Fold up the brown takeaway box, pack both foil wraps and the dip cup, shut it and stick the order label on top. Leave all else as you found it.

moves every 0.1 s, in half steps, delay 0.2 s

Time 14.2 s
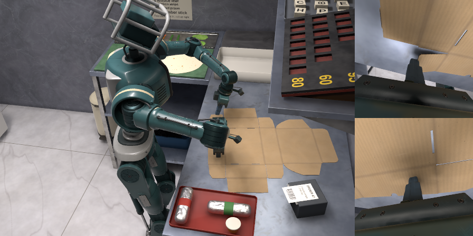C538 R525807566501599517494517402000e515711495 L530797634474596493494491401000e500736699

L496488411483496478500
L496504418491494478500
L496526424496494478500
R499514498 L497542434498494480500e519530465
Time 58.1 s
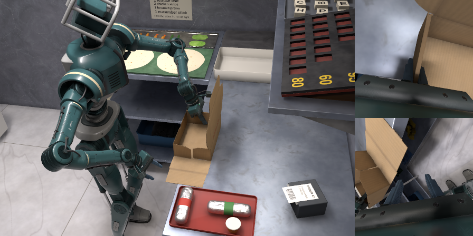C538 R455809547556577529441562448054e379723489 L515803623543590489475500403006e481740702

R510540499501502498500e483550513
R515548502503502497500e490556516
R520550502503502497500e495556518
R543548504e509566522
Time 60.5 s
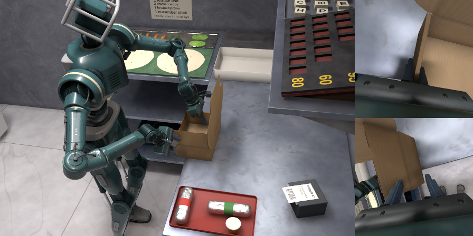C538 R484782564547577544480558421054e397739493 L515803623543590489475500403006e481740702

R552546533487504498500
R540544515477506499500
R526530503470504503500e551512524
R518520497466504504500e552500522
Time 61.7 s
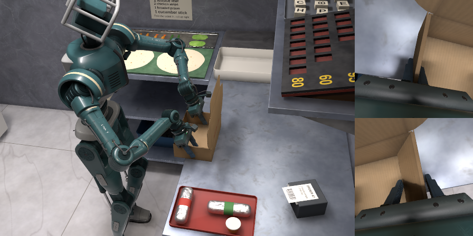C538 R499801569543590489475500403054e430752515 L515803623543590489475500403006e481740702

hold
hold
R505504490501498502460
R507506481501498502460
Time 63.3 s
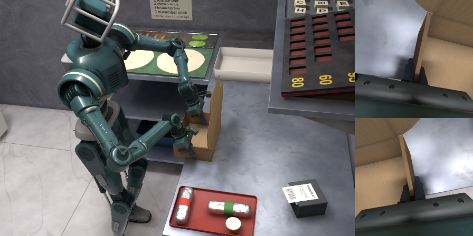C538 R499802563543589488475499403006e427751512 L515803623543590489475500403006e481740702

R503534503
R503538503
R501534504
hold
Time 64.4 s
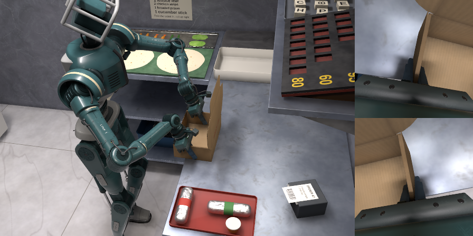C538 R499804564543590489476500403019e427752512 L515803623543590489475500403006e481740702

R502506501 L498522499
R502472499 L498512499
R502438499497500497500 L498500499
R501420498 L498488499
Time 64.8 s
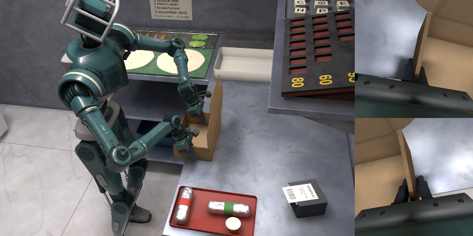C538 R499804564541590490476500403024e427751512 L515803623542590489475500403006e481740702

R499418498497502497500 L499482498
R499418498
R500440500
R500474500
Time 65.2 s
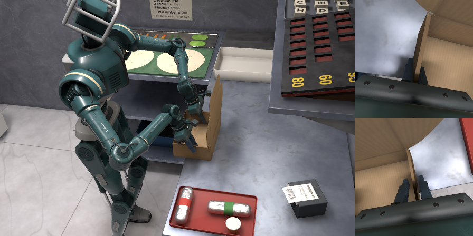C538 R499786563543589488475499403024e431744509 L515801623542590489475500403006e481739702

R500496500
hold
hold
hold
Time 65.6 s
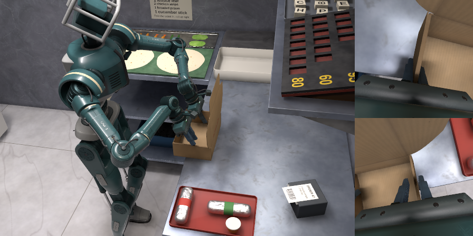C538 R499780563543589488475499403024e431742509 L515801623542590489475500403006e481739702

hold
L498498501
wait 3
B501498500
B506494500
B513487500
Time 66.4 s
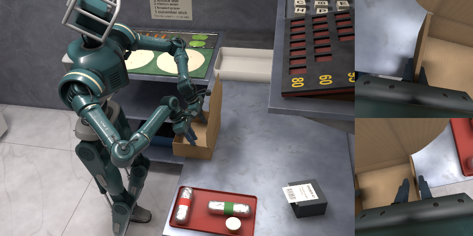C538 R499780563543589488475499403024e431742509 L515800623542590489475500403006e481739702

B519480499
B524474499
L499500498 B528470499
B530468499
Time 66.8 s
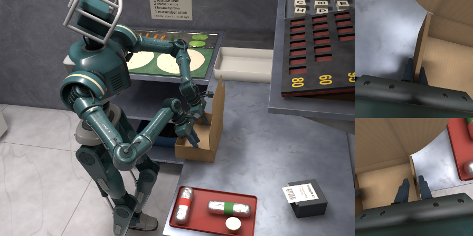C538 R504781553543589488475499403024e437742499 L520800613542590489475500403006e487739692

B531467499
B531467499
B529469499
B526473499
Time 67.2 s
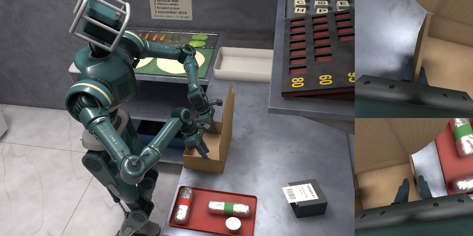C538 R513781538543589488475499403024e446742482 L529800598542590489474500403006e497739675

B521478499
B515484500
B509491500
hold
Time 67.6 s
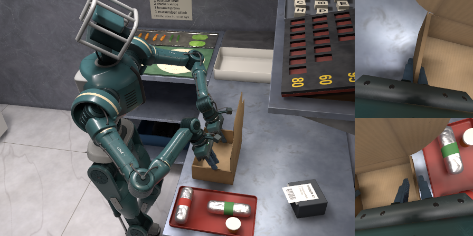C538 R520781524543589488474499403024e453742470 L537801584542590489474500403006e504739662

hold
hold
hold
hold
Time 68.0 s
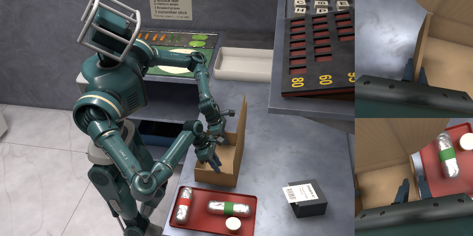C538 R521781523543589487474499403024e453742469 L538800582542590489474500403006e505739662

R483500463502498508540 L492500530
R466500427505498515540 L482500560
R457500413506498519538 L477500570498498501500
R461502411504498522500 L479502563
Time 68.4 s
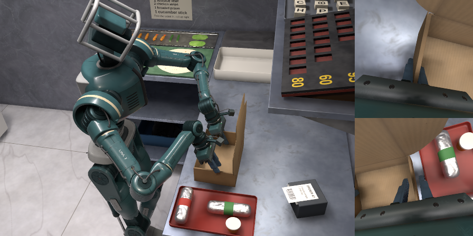C538 R519781517540591489475499403035e448740464 L537801587542590489474500403006e503738668

R477502411505496524500 L489512539
R497504413506496527500 L496520514
R531508430507496529500 L500514500
R560512451507496529500
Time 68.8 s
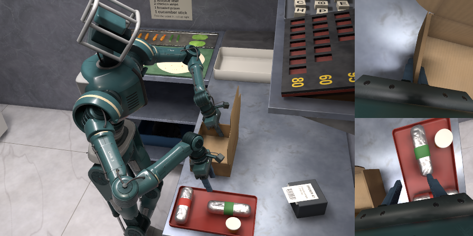C538 R513781495522597494478499402068e439734457 L533803597542590489475500403006e498738676

R576514469506496525500
R573516478504498522500
R545510489502500514500
R516502497
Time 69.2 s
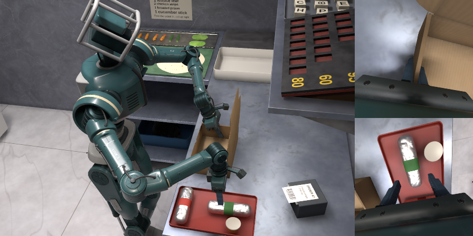C538 R527784487502600500481500402068e454733465 L533803597542590489475500403006e498738676

hold
hold
hold
hold
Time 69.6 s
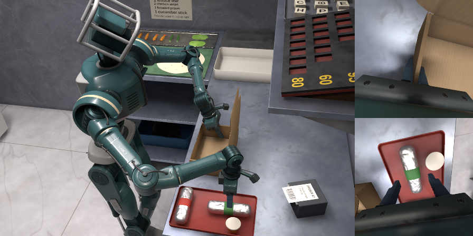C538 R529784487499600500481500402068e457733467 L533803597542590489475500403006e498738676

hold
R501500502
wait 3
R500500500500500500492 L500502500499500498518
hold
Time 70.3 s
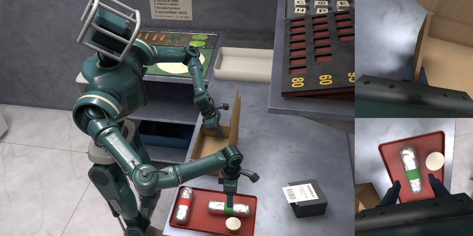C538 R529784487500600500481500402068e457733467 L533803597542590489475500403006e498738676

hold
hold
hold
hold
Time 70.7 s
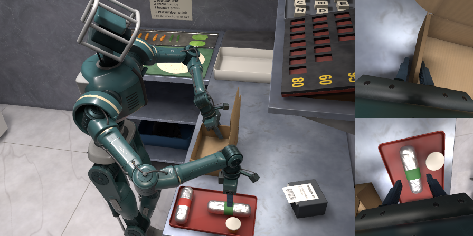C538 R529784487500600500481500402060e457733467 L533803597542590489475500403024e498738676

R497518503 L500478500
R492548509500498500500 L502436499500500500500e510466505
R490564509 L502404501
R493558506 L501398510501500502500
R498548501 L500416535500500508500
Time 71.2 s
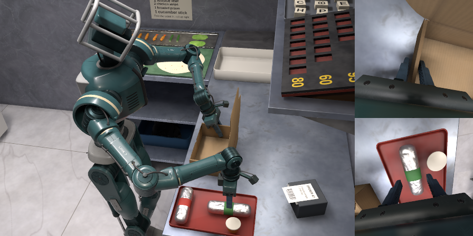C538 R528793488500600500482500402060e456736468 L533791597542590489475499403024e499732677

R500544500 L497446572500500515500
R501534502 L493470596499500519500
R501514502 L493476602498498521500
L494476600498498521500
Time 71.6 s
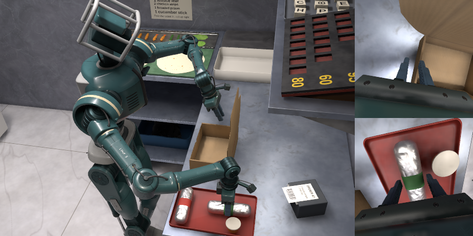C538 R528802488500600500481500402060e455740469 L532778611533594488475497403024e492723689

L494476600498500521500
L494482579499500517500
R500500500 L497492539
hold
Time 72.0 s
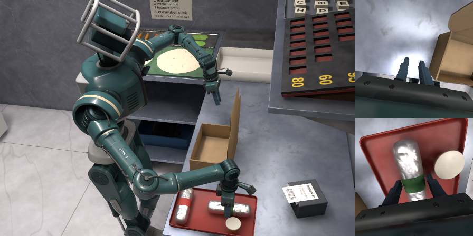C538 R528802488500600500482500402060e455740469 L530773632519597486476491403024e478717702

L501500498
hold
R500500500500500500480
hold
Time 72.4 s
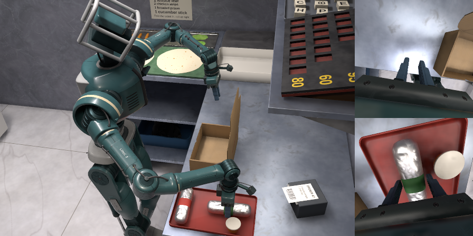C538 R528803488500600500482500402060e455740469 L530772632518597487476491403024e478717702

hold
hold
hold
hold
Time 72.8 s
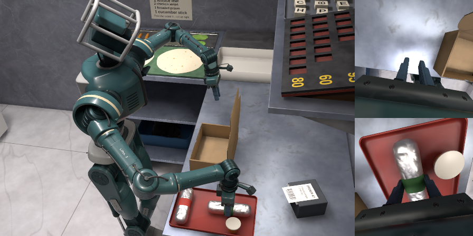C538 R528803488500600500482500402045e455740469 L530772632519597487476491403024e478717702

R500476500500502500494
R500434500500504500500
R492406502501510498500
R477406507503518497500
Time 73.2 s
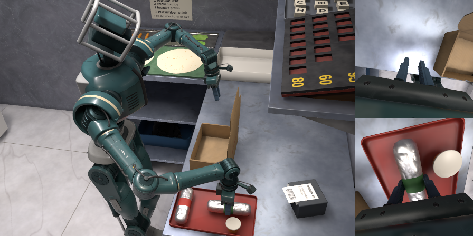C538 R528796488500600500480500402044e455738468 L530772632518597487476491403024e478717702

R462430511503526497500e469488474
R446462514503532495500
R439486520503536495500
R443494525505536496500
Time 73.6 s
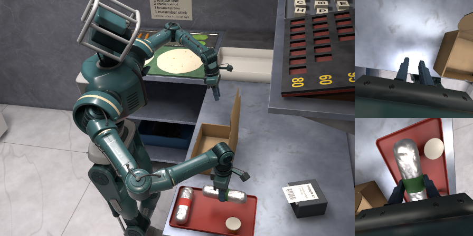C538 R518781491504600501459503409044e448734462 L530772632518597487476491403024e478717702

R457496536505536496500
R470496547503536495500
R486496558503536495500
R500498569505534494500
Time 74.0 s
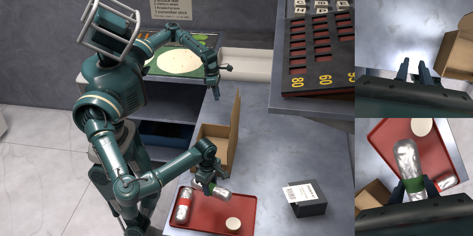C538 R509780499508600502436507424044e441736458 L530772632518597487476491403024e478717702

R512498576505534494500
R520498582505536494500
R523498585505536494500
R524498587505536494500
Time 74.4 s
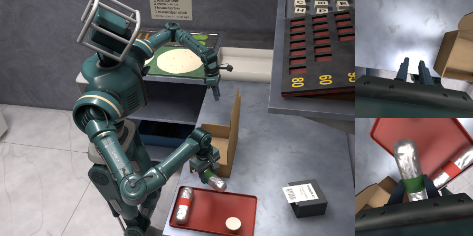C538 R512780514512599502420511441044e449740464 L530772632519597487476491403024e478717702

R526498586503536495500
R526498586503534495500
R523498585505534494500
R523498585505536494500e544520570
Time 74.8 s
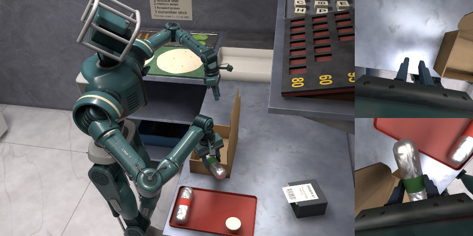C538 R517780533516599500408515465044e461744477 L530772632519597487476491403024e478717702

R523498585505536494500e546506570
R523498585505536494500e547490565
R523498585504536493500
R523498585505534494500e541488573
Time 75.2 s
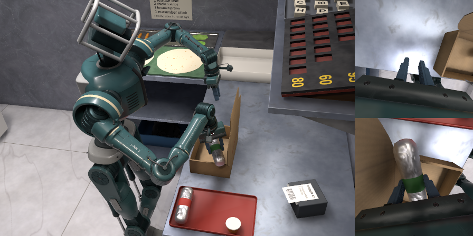C538 R522780552520598498402519492044e471745492 L530772632519597487476491403024e478717702

R523498585503534495500e539478574
R523496585503536495500
R518498566503528495500
R507498531
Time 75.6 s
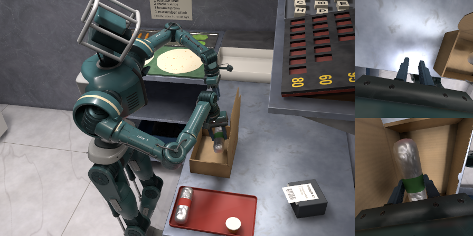C538 R528780573522597494405523521044e479742509 L530772632519597487476491403024e478717702

R501498504501502498500
hold
hold
hold
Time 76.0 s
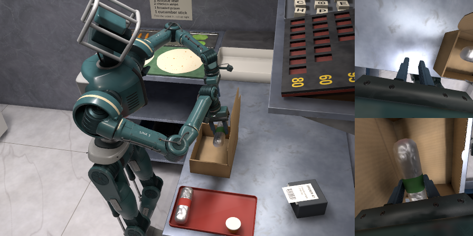C538 R528780574524597494406524524044e480742513 L530772632519597487476491403024e478717702

hold
L501500502
hold
L501500502
hold
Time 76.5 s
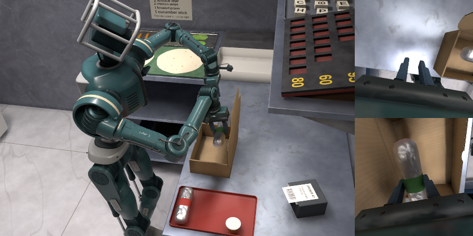C538 R528780574524597494406524524044e480742513 L530772633519597487476491403024e478717702

hold
R505540494
R511580486
R510596484
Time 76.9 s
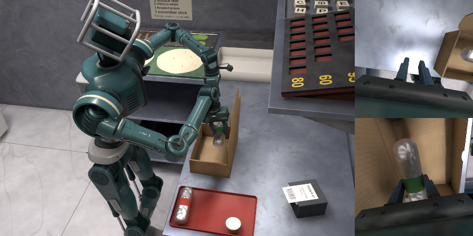C538 R529786574523597494406524524044e479743513 L530772633519597487476491403024e478717702

R507590489
R503562495
R501528498
R500508500
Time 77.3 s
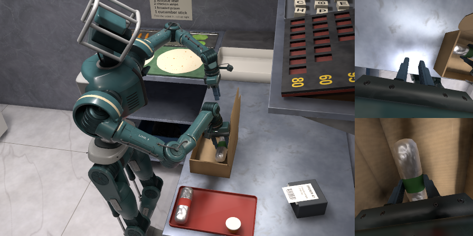C538 R530803572523597494406524524044e476750512 L530772633518597487476491403024e478717702

hold
hold
hold
R500498500500500500500
hold
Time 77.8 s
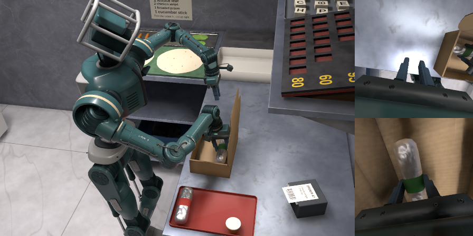C538 R530803572524597494406525524044e476750512 L530772633518597487476491403024e478717702

hold
hold
R500500500500500500518
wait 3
R500498500
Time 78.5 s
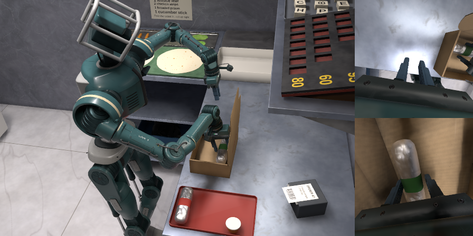C538 R530803572524597494406525524062e476750512 L530772633519597487476491403024e478717702

R494464502
R488422502
R481408491501500502500
R473418473501500504500
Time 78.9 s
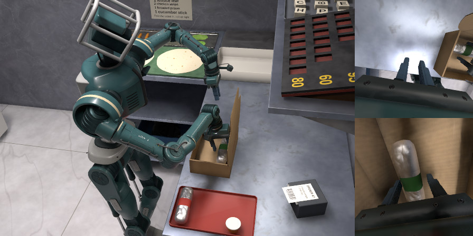C538 R530797572524597494406525524062e477747511 L530772633518597487476491403024e478717702

R466448441502500506500
R460480414500500506500e470504421
R456496401500500508500e457510413
R456498401502498508500e450506411
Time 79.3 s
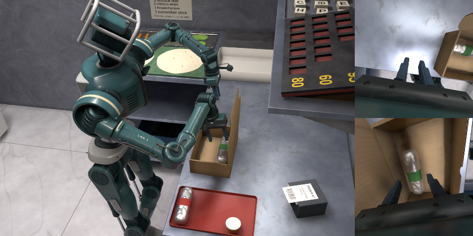C538 R523782563522598495405522524062e475744498 L530772633519597487476491403024e478717702

R456498401500498508500e444500412
R453500399500500508500
R453500399500500508500
R456498401500498508500
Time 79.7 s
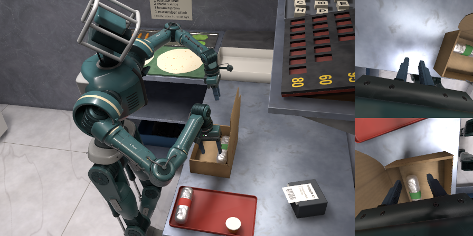C538 R514782541517599496404517523062e463744479 L530772633519597487476491403024e478717702

R456498401502498508500
R454498401502498508500
R450500402501498510500
R445504406502498512500
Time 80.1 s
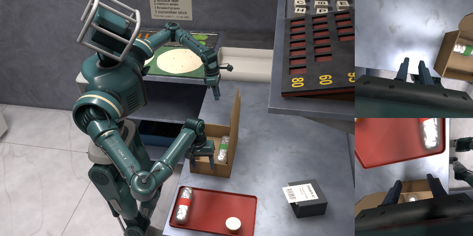C538 R503781516511599498403511522062e446740463 L530772633518597487476491403024e478717702

R437510416502498512500
R430518427502498514500
R451516454
R482506482501500504500
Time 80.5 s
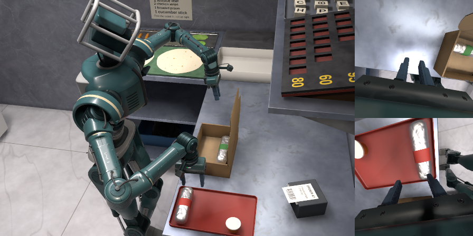C538 R489783498502600500402502521062e428733453 L530772633519597487476491403024e478717702

hold
hold
hold
hold
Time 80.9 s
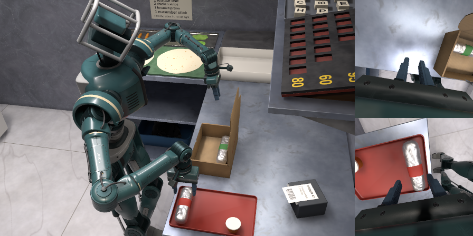C538 R487784495500600500402500521062e425732452 L530772633519597487476491403024e478717702

hold
L499500498
hold
hold
hold
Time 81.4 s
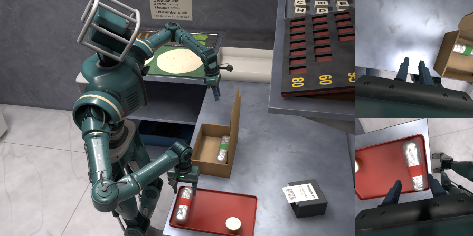C538 R487784495500600500402500521062e425732452 L530772633519597487476491403024e478717702

R493532498500500500506
R489562497
R491564497
R498552499
R500546500
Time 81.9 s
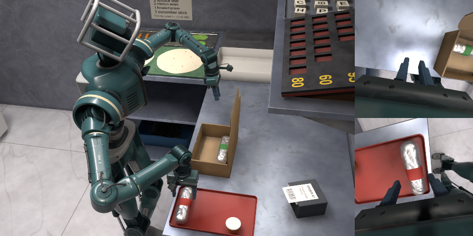C538 R485794495500600500402500521068e423735452 L530772632519597487476491403024e478717702

R500542500
R500524500
R498508501
hold
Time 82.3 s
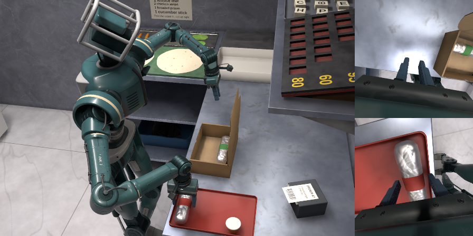C538 R485802495500600500402500521068e423738453 L530772633519597487476491403024e478717702

hold
R500500500500498500472
hold
R500500500500500500500
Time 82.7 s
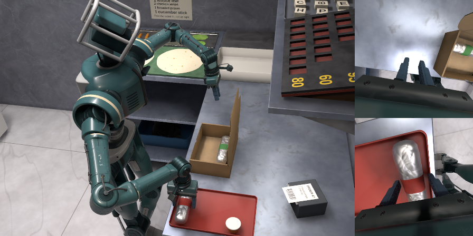C538 R485803495500600500402500520068e423738453 L530772633519597487476491403024e478717702

hold
hold
hold
hold
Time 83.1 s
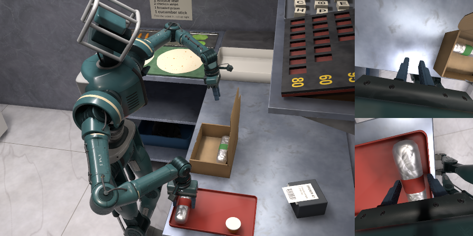C538 R485803495500600500402500520055e423738453 L530772633519597487476491403024e478717702

hold
R500492500
R502454499
R505412503500500500495
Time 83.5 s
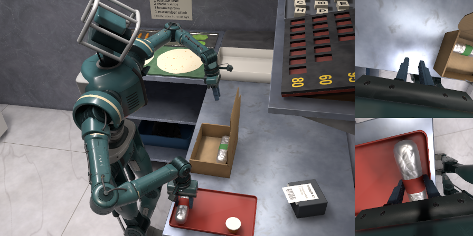C538 R485802495500600500402500520044e423738453 L530772633519597487476491403024e478717702

R517400516
R530414531500502500500
R548446555
R558476576500502500500
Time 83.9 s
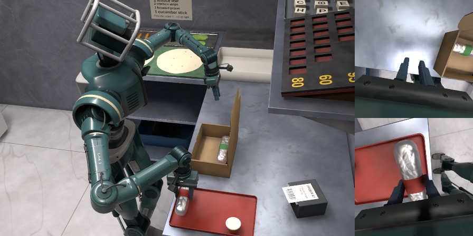C538 R488783498500600500402500521044e428734453 L530772633519597487476491403024e478717702

R552492591 L500500500
R542494598500502500500
R532496601e583502552
R529498602e579492554
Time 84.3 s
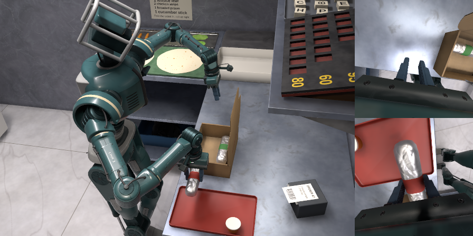C538 R498780514500600500402500522044e448740464 L530772633518597487476491403024e478717702

R527498605502502499500e576486559
R527498605e572490566
R527498603e564498575
R525500603499502498500
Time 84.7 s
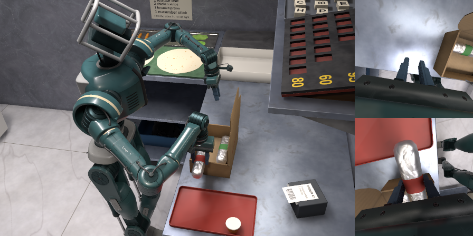C538 R505780537499600500403499523044e465738477 L530772632519597487476491403024e478717702

R527498603
R527498603
R527498603502502499500
R524498595
